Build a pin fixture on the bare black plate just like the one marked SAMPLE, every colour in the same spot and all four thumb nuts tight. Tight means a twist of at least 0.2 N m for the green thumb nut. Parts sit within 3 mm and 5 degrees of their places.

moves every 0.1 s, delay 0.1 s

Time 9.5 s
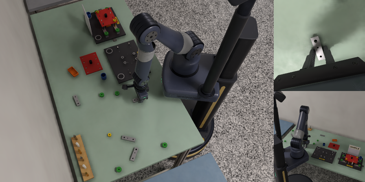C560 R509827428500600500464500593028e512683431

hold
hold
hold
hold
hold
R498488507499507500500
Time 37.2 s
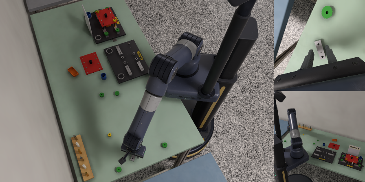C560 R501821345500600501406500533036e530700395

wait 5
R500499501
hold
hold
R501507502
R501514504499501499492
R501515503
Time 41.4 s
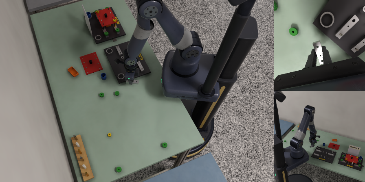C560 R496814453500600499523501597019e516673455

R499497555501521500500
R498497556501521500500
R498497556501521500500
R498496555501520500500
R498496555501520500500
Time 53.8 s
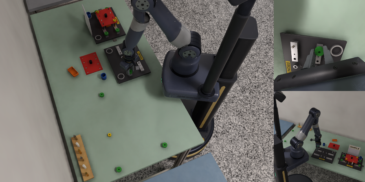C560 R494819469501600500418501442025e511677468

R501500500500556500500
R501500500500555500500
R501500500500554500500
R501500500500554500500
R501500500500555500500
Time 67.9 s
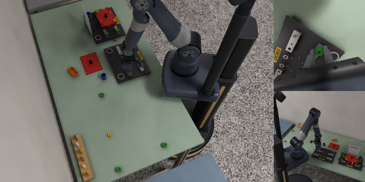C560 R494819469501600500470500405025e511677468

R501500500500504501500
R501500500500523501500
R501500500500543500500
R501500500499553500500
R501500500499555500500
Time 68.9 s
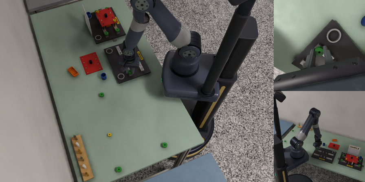C560 R494819469501600500402501522025e511677468

R500500500500555500500
R500500500500555500500
R500500500500555500500
R500500500500554500500
R500500500500555501500
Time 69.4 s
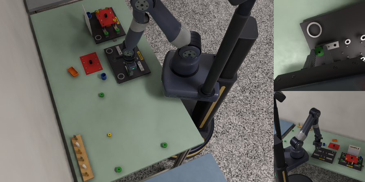C560 R494819469501600500470500595025e511677468

R500500500500556501500
R500499500500554500500
R500499500500555500500
R500500500500555501500
R500500500500555501500
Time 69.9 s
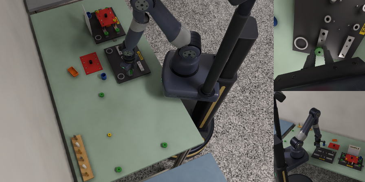C560 R494819469501600500575499566025e511677468

R500500500500555500500
R500500500500556500500
R500499500500555500500
R500499500500555501500
R500500500500554501500
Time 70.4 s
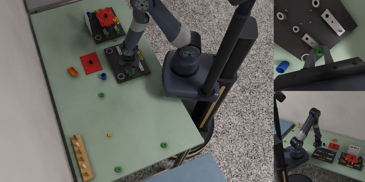C560 R494819469501600500598499479025e511677468

R500500500500555500500
R500500500500555500500
R500500500500555500500
R500500500500551500500
R500499500500532501500
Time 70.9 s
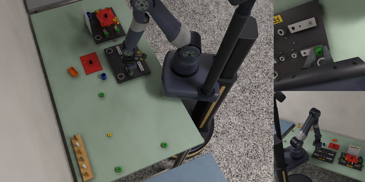C560 R494819469501600500532499405025e511677468

hold
hold
R500499500500500500500
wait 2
R500499500500500500510
R500499500500500500508
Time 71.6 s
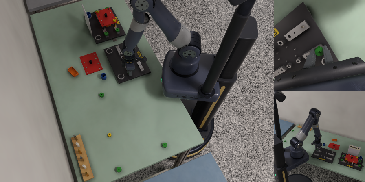C560 R494819469501600500513500401027e511677468

hold
hold
R501500501500496500500
R501500501500477500500
R501500500500456500500
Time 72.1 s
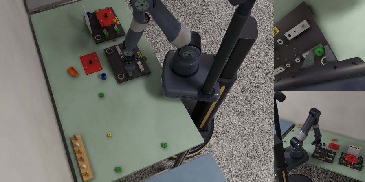C560 R494819469501600500527500404033e511677468

R501500500500446500500
R501500500500445500500
R501499501499446500500
R501499501499445500500
R500500500500446500500
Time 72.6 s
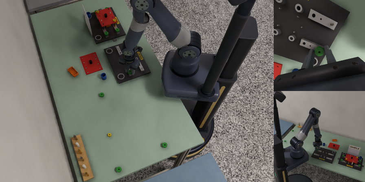C560 R494819469501600500597499474033e511677469

R500500500500445500500
R501500500500446500500
R501499500500446500500
R501499500500445500500
R500500501500445500500
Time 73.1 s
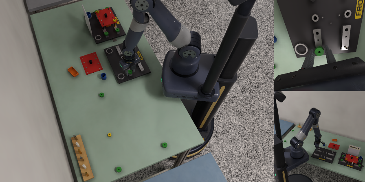C560 R494819469501600500578499563033e511677468

R501500501500445500500
R501499500500446500500
R501499500500446500500
R500500500500445500500
R500500501500445500500
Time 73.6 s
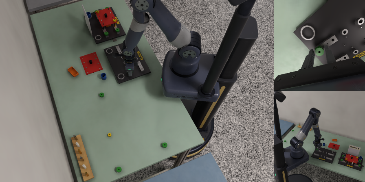C560 R494819469501600500485500599033e511677468

R500500501500445500500
R501499500500445500500
R501499500500445500500
R501500500500446500500
R500500501500445500500
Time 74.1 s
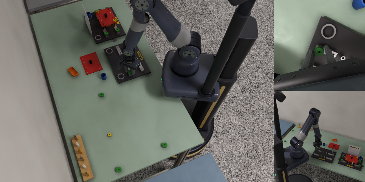C560 R494819469501600500404501527033e511677468

R500500501500445500500
R501499500500445500500
R501499500500446500500
R501500500500445500500
R500500500500445500500
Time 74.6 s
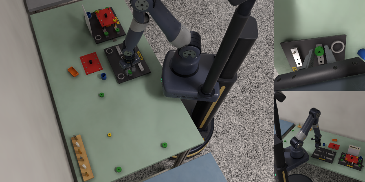C560 R494819469501600500422501438033e511677468

R500499500500449500500
R501499501500468500500
hold
hold
R500500500499500500487
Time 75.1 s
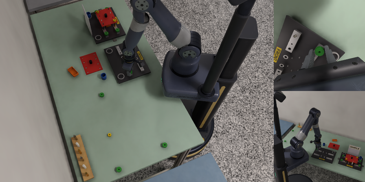C560 R494819469501600500470501405033e511677468

hold
hold
hold
R501500500500504500500
R501500500500523500500
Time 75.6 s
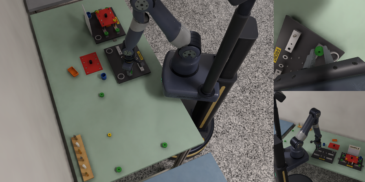C560 R494819469501600499469500405025e511677469

R501500500500544500500
R501500500501553500500
R501500500501555500500
R501500500500555500500
R501500500499555500500
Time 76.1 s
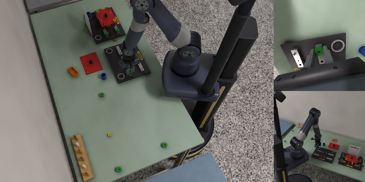C560 R494819469501600500404501471025e511677468

R501500500500554500500
R501500500500555500500
R500500500500555500500
R500500500500555500500
R500500500500554500500
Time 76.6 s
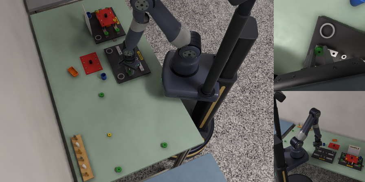C560 R494820469501600500420501560025e511677468

R500500500500554500500
R500500500500555501500
R500500500500555501500
R500500500500555500500
R500500500499555500500
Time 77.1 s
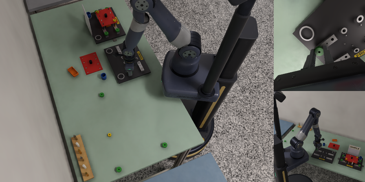C560 R494820469501600500522499598025e511677468

R500500501500555501500
R500500501500555500500
R500500501500555500500
R500500501500555500500
R501500500500554500500
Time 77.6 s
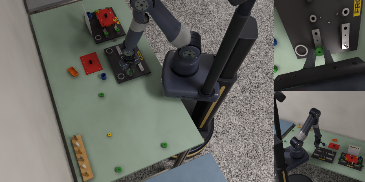C560 R494820469501600500592499540025e511678468

R501500500500555500500
R501500500500555500500
R500500500500556500500
R500500501500555500500
R500500501500554500500
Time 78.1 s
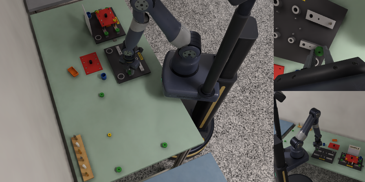C560 R494820469501600499581499441025e511678469

R500500500500555500500
R500500500500551500500
R500499500500532500500
R500499501500511500500
hold
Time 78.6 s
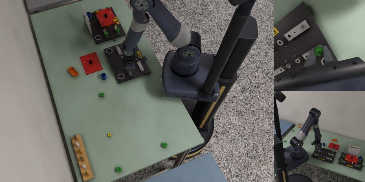C560 R494820469501600500513499401025e511678468

hold
R500499500500500500510
R500499500500500500508
hold
R501500501
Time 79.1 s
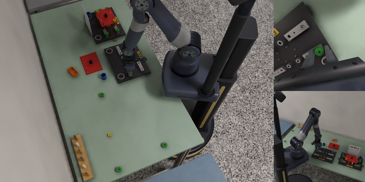C560 R494820469501600500513500401033e511677468

R501500501500488500500
R501500500500469500500
R501500500500456500500
R501500500500452500500
R501499500500451500500
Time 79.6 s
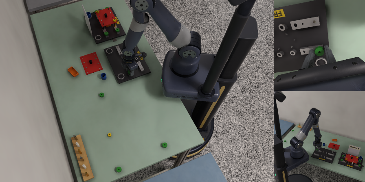C560 R494820469501600500558499419033e511678468

R501499500500451500500
R501500501500451500500
R500500501500451500500
R500500500500452500500
R501499500500451500500
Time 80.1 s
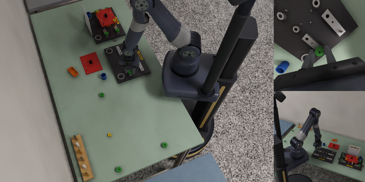C560 R494820469501600500600499507033e511678468

R501499500500451500500
R500500500500451500500
R500500500500451500500
R501499501500452500500
R501499501500463500500
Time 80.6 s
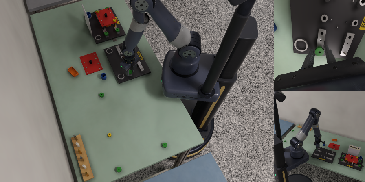C560 R494820469501600500561499579033e511678468

R501500500500482500500
R500500500
hold
R501500501500501500482
hold
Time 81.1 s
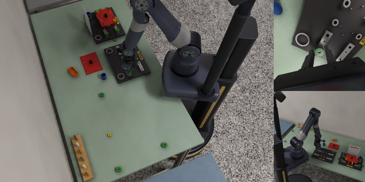C560 R494820469501600500539500592033e511677468

hold
hold
hold
hold
R501499500499511500500
R501499500499531500500
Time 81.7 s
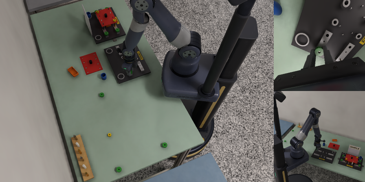C560 R494820469501600500541500591025e511678468

R501499500500545500500
R501499500500548500500
R501499500500548500500
R501499500500549500500
R501499500500549500500
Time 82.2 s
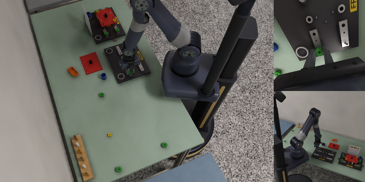C560 R494820469501600500595499530025e511678468

R501499500500550500500
R501499500500549500500
R500499500500549500500
R500499500500549500500
R500499500500549500500
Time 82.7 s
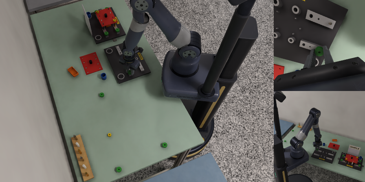C560 R494820469501600500575499434025e511678468

R500499500500549500500
R500499500500550500500
R501499501500539500500
R502499501500519500500
hold
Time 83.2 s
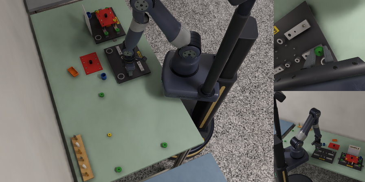C560 R494820469501600500515500401026e511678468

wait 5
R501499500
hold
hold
R501499500500500500510
R501499500500500500508
hold
R501500500
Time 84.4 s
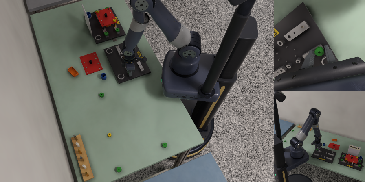C560 R494820469501600500513500401033e511677468

R501500500500492500500
R501500501500478500500
R500500501500469501500
R500500500500466501500
R501499500500474500500
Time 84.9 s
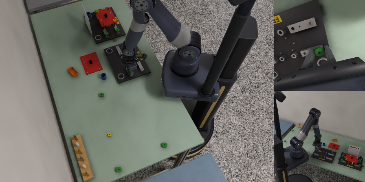C560 R494820469500600500546500411033e511678468

R501499500500488500500
R500499501500497500500
hold
R501500500500500500482
R501500500
